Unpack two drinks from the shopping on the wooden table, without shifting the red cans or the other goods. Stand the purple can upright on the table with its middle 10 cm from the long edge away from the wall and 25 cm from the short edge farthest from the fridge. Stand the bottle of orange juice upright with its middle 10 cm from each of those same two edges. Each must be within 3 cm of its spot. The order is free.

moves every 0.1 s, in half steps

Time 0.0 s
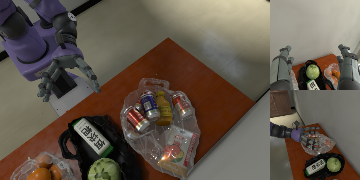C561 R440618313520510402403489479126t518426647i518574647m482574647r482426647e378549396

hold
R509508506501502497500t500506500i500494500m500494500r500506500
R524522518502506492500t500512500i500489500m500489500r500511500
R533532524502512484500i500489500m500489500r500511500
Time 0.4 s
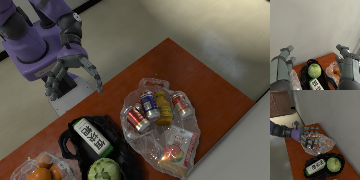C561 R444621316517510402402493482115t518435647i518566647m482566647r482434647e381550395

R529530522502516477500t500509499i500489499m500489499r500511499
R522526519504520473500t500506500i500489500m500489500r500511500
R517522518506522470500t500506500i500489500m500489500r500511500
R516520516506522470500t500506500i500489500m500489500r500511500
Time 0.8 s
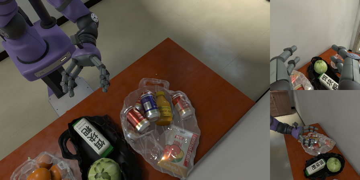C561 R448627320504512401401515498094t518443647i518553647m482553647r482447647e393555393

R513518513504522471500t500507500i500496500m500496500r500504500
R515518512504522471500t500507500i500496500m500496500r500504500
R513518513503520469500t500503500i500499500m500499500r500501500
R512516511504520471500t500505500i500484499m500484499r500516499
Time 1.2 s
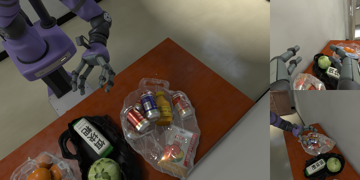C561 R451631323491515402408537514082t518450647i518548647m482548647r482452647e401559393

R512516511504522471500t500499500i500498500m500498500r500502500
R512516511506522470500t500501500i500499500m500499500r500501500
R512516511504522471500t500502500i500506500m500506500r500494500
R512516511504522471500
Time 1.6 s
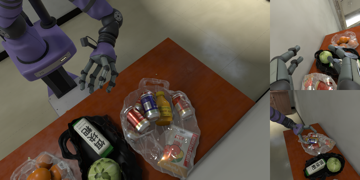C561 R453635325478523405423556531077t518452647i518545647m482545647r482455647e406563392

R515516512504522471500
R512516511506522470500
R512516511506522470500
R512516511506522472500
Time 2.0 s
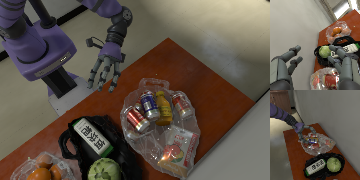C561 R456639328469533411445570545077t518453647i518546646m482546646r482454646e410566391

R513516513506522472500
R513516513504522471500
R515516512504522471500
R515518512506522470500
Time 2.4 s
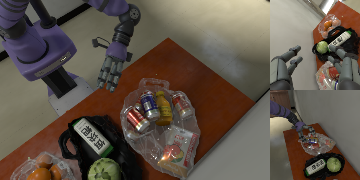C561 R459643331463544418470578556077t518453647i518546646m482546646r482454646e413569390

R515518512506522470500
R516518513504522471500
R519518514506524472500
R520518516506524472500
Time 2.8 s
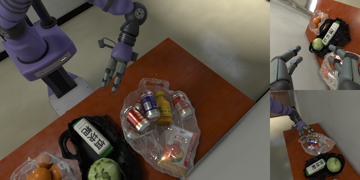C561 R463648334460556427498579562077t518453647i518546646m482546646r482454646e415572389

R522520514504522471500
R523520516504522471500
R523520516504524471500
R525522517504524471500
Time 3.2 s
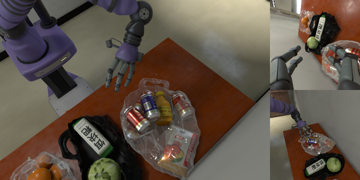C561 R467652338461566435524575562077t518453647i518546646m482546646r482454646e417574388

R529522519506524472500
R532524519506524472500
R535526520503524472500
R539526522503524472500
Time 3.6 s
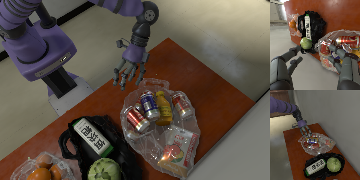C561 R476659343466577445553563556077t518453647i518546646m482546646r482454646e420577387

R542526527503524472500
R545528525501524473500
R547532524501524473500
R545534521502524470500
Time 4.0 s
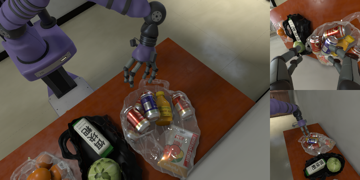C561 R486666349474584452575549545077t518453647i518546646m482546646r482454646e425583388

R541536518500524471500
R536546514500522471500
R533560509501520473500
R522558500502516477500
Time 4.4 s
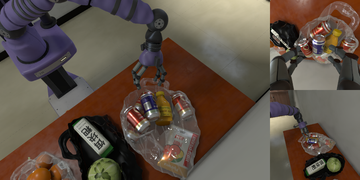C561 R494678352484588456590531530077t518453647i518546646m482546646r482454646e428587388

R509552492501510487500
R499532491500504493500
R499514496
hold
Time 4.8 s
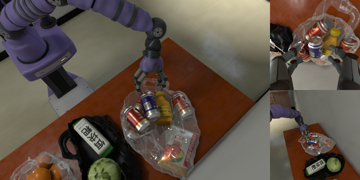C561 R495684350487589457592527528077t518453647i518546646m482546646r482454646e430590387

hold
R498520489501500497500
R497540478498502494500
R498550472498502494500
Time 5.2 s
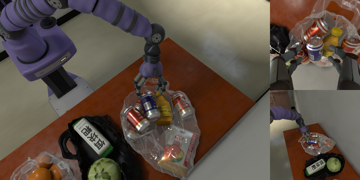C561 R495689347489589456593525527077t518453647i518546646m482546646r482454646e430591386

R498550475499500496500
R494544480501500497500
R494536484
R497528488
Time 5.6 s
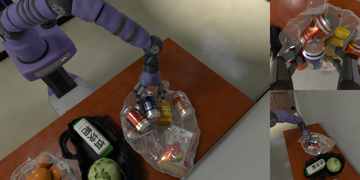C561 R494699343490590456594523527077t518453647i518546646m482546646r482454646e432596383

R498522489
hold
hold
R501500502
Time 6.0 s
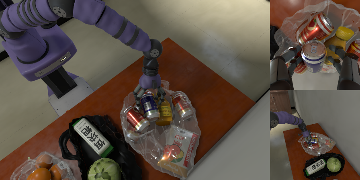C561 R494701342490589456594523527077t518453647i518546646m482546646r482454646e433597382

hold
hold
hold
Rt500501500i500499500m500499500r500501500
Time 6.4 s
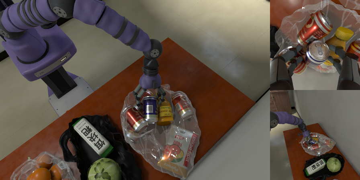C561 R494701342490590456594523527077t518453647i518546646m482546646r482454646e433598382

Rt500507500i500499500m500493500r500507500
R497498499t500512500m500488500r500512500
Rt500512500m500488500r500512500
Ri500499500m500493500r500507500
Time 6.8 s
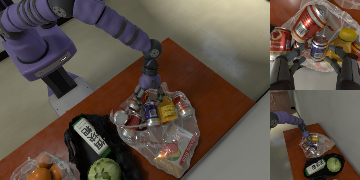C561 R494701342490590456594523527065t518465647i518546646m482535646r482465647e433597382

Rt500504499i500489499m500494499r500506499
Rt500503500i500497500m500498500r500503500
Rt500503500i500493500m500496500r500504500
Ri500495501
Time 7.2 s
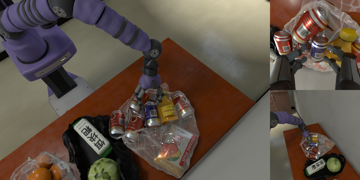C561 R494701342490590456594523527054t518469647i518540646m482531646r482469646e433597382

Ri500491500
Rt500504499i500495499m500495499r500505499
Rt500501500i500499500m500500501r500500501
Ri500497500m500501500
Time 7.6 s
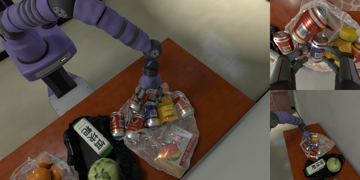C561 R493701341490590457594523526046t518471646i518534646m482529646r482471646e433597382

Rr500498501
R500500500t500499500m500501500
R503500501i500498500
hold
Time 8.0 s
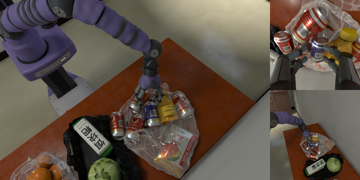C561 R494701341490590456594523527044t518470646i518531646m482530646r482470647e432597382

hold
R500498500497500499500
R499494503
R502488503497500499500
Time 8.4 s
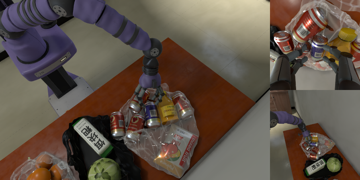C561 R494700342491589455594523526044t518470646i518530646m482530647r482470647e433597383

R502484503496500498500
R502478503
R504470507497500499500
R507460510
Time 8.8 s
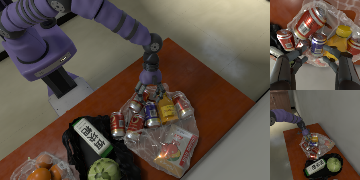C561 R495695343492588453594523526044t518470646i518530646m482530647r482470647e432594385

R506456513
R503456512e487480499
R502460511
R501476504
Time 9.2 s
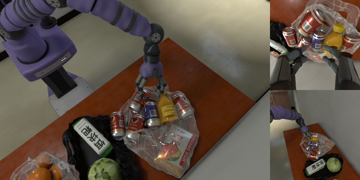C561 R496687345492588453594523526044t518470646i518530646m482530647r482470647e429590385

hold
R499498503
hold
hold
hold
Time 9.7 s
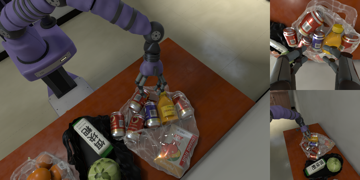C561 R496685346492588453594523526044t518470646i518530646m482530647r482470647e429590386

R498500494
R497500492
hold
hold
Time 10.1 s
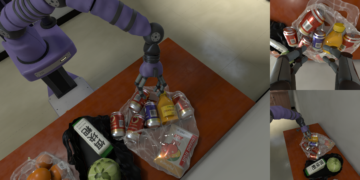C561 R496686345491588453594523526044t518470646i518530646m482530647r482470647e429590385

hold
R502502496503492501500t500494500i500505500m500505500r500494499
R504504488505484504500t500488500i500511500m500511500r500489499
R503504483508478504500t500484500i500516500m500516500r500484500
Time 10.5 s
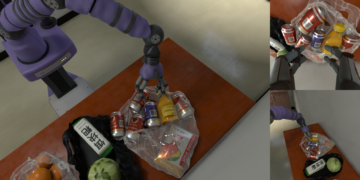C561 R496686343493589454592524532053t518465646i518534646m482534647r482466647e429590384

R500502486511472505500t500482500i500519500m500519500r500482500
R501502487511468505500t500482500i500519500m500519500r500481500
R504506488512468507500t500483500i500519500m500519500r500481500
R505506489512468507500t500484500i500519500m500519500r500481500
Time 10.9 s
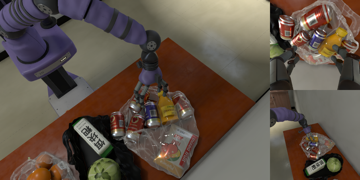C561 R497687340499592461581524554097t518443647i518556647m482556647r482444647e426589377

R504506488511466505500t500483500i500518500m500518500r500482500
R503506486511466505500
R501506487512468507500
R501506487512468507500i500501500m500501500
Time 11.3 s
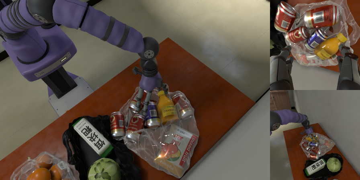C561 R498689338503595469563522574126t518426647i518574647m482574647r482426647e423590370

R501506487512468507500
R501504490511468505500
R502508484511468505500
R502508482512468507500
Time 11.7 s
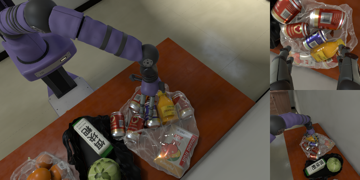C561 R498691335505598480539517591126t518426647i518574647m482574647r482426647e421593363

R502510484512468507500
R501510487512468507500
R501508487512468507500
R502508489511468505500
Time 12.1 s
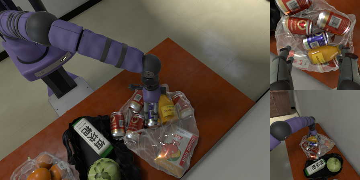C561 R499693333504599489517511598126t518426647i518574647m482574647r482426647e421600356

R503510491511468505500
R503510491511470505500
R504510492511472505500
R503510491508478504500
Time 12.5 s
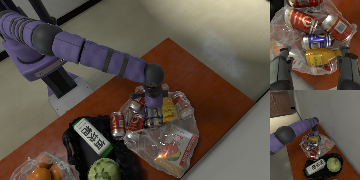C561 R500695330501600498492502600126t518426647i518574647m482574647r482426647e422608352

R502512489505484504500
hold
R501502497
hold
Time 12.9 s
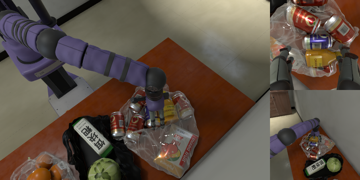C561 R500697329500600500487500599126t518426647i518574647m482574647r482426647e423612352

hold
hold
hold
R498498504
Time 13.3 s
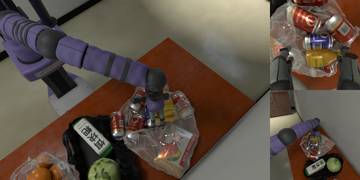C561 R500697329500600500487500599126t518426647i518574647m482574647r482426647e423612352

hold
R501498502
R504500502
hold
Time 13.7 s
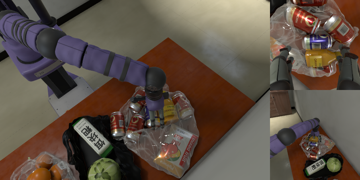C561 R500697329500600500487500599126t518426647i518574647m482574647r482426647e423612352

hold
R492510513506498501500
R483522525513498501500
R484528523513500501500
